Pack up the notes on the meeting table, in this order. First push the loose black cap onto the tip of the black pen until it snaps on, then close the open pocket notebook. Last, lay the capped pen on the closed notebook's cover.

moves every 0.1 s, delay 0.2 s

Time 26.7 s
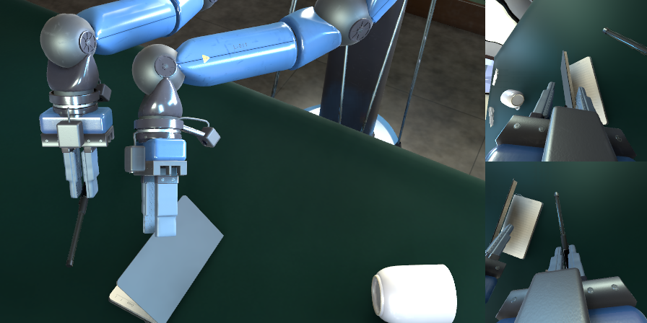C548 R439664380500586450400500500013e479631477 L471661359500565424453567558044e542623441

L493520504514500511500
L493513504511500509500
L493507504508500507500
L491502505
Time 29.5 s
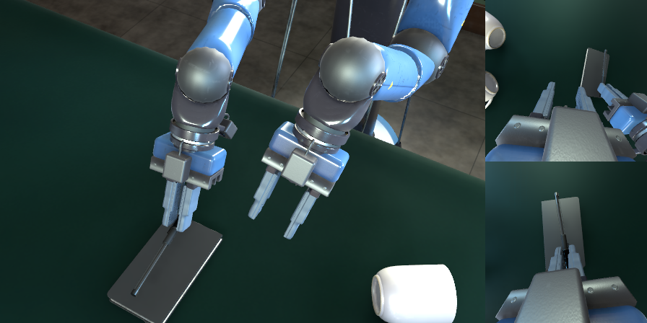C548 R476667368479587454409500542013e499633472 L511649356462586465413479545044e573639434

R500499500
hold
hold
hold
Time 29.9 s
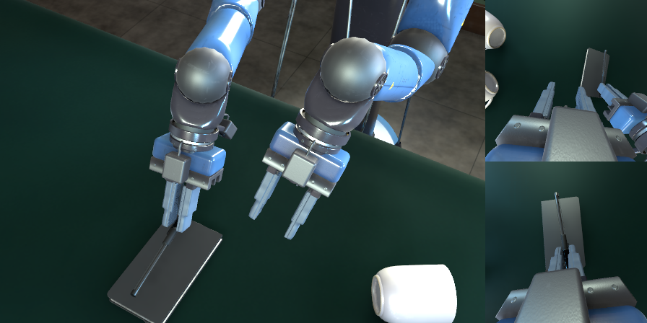C548 R476667368479587454409500542013e499633472 L511649356462586466413479545044e573639433

R501499500
hold
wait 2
R501505499
R502511499500501501500
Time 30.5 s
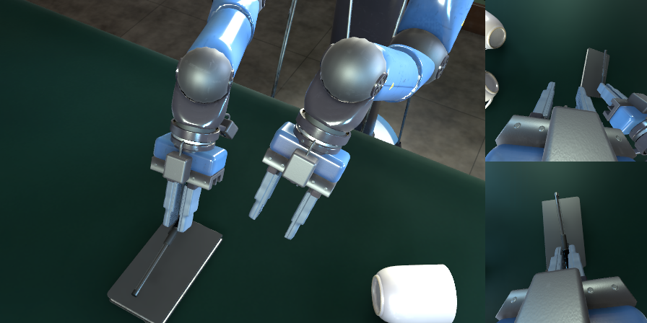C548 R476667368479587454409500542013e499632472 L511649356462586466413479545044e573638433

R502513499
R502513499500501500500
R501511499
R501508500
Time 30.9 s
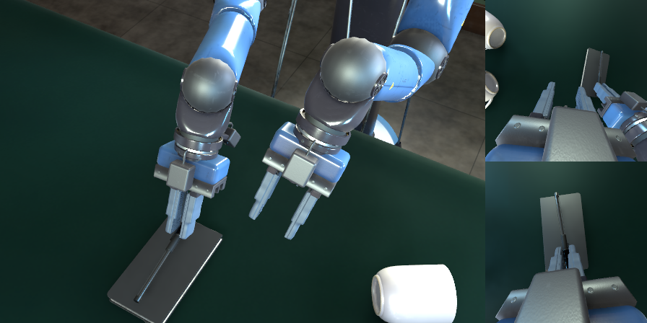C548 R476671367478586455410500543013e500633472 L511649356462586466413479545044e573638433

hold
R500501500
hold
hold
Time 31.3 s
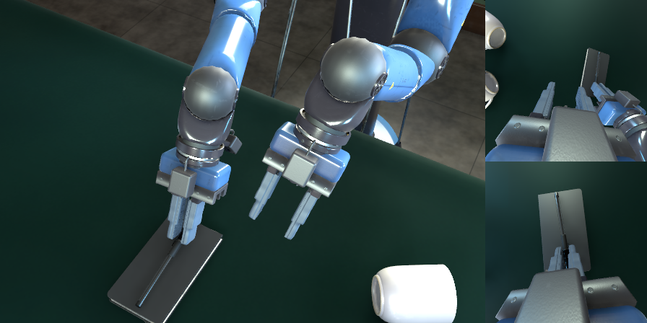C548 R477674367478586455410500543013e500633472 L511649356462586466413479545044e573638433

R500501500500500500520
hold
hold
hold
R500498501
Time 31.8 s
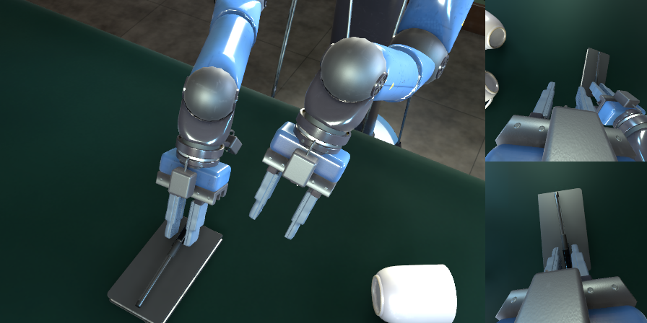C548 R477674367478586455410500543030e500633472 L511649356462586466413479545044e573639433

R502494503
R503488507
R506478514
R507470521
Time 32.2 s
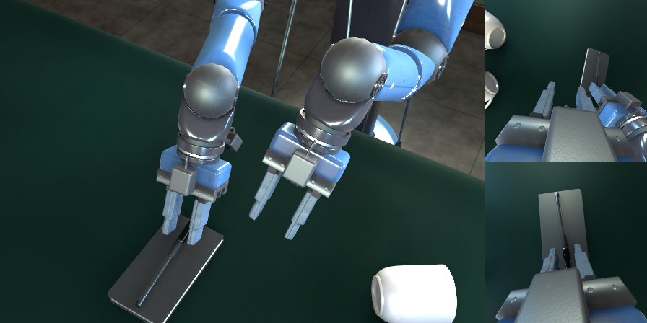C548 R477672368478586455410500543033e500633473 L511649356462586466413479545044e573639433

R507468529
R507469534
R506471534
R505474532
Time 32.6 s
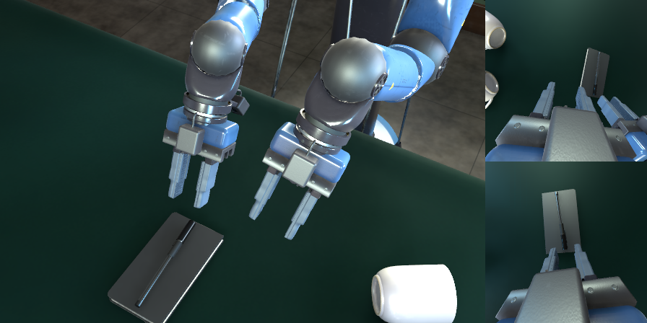C548 R480662376478586454410500543033e501637478 L511649356462586466413479545044e573638433

R504481524
R503488514
R501494506
R500498502
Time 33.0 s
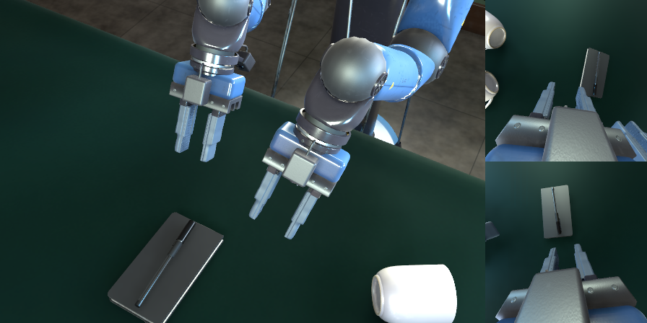C548 R482650390478586454410500543033e503641485 L511649356462586466413479545044e573638433

hold
hold
hold
hold
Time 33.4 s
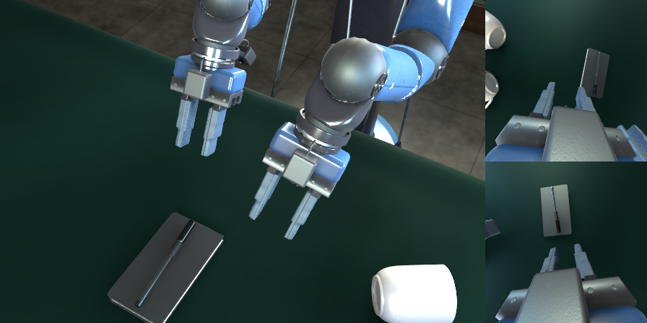C548 R482649391478586455410500543033e503641485 L511649356462586466413479545044e573638433

hold
hold
hold
hold
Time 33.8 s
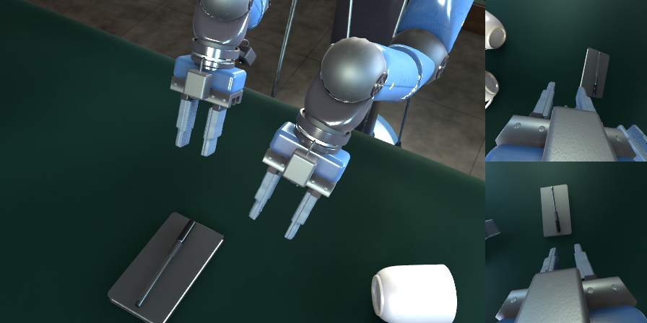C548 R482649391478586455410500543033e503641485 L511649356462586466413479545044e573638433

hold
hold
hold
hold
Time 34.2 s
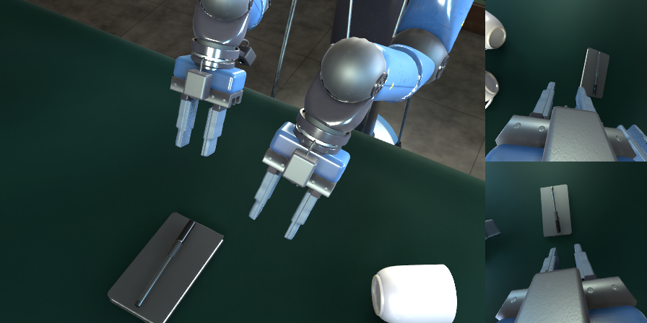C548 R482649391478586455410500543033e503641485 L511649356462586466413479545044e573638433

done
